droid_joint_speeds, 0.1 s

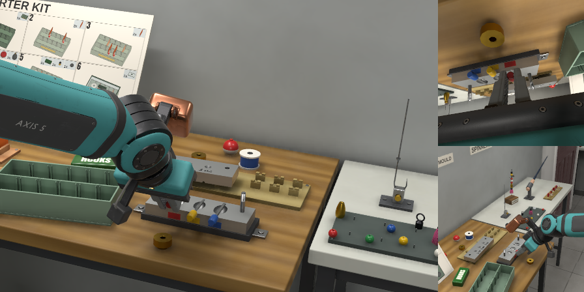R joints 0 -19 134 28 30 -42, 563 53 55, 60 24 -76, -37 93 0, 11. Camera -188 -631 581, 73 57 -39, 64 -77 6

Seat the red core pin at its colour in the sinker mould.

[0.00, 0.05, 0.05, 0.09, -0.08, -0.10, 1.00]
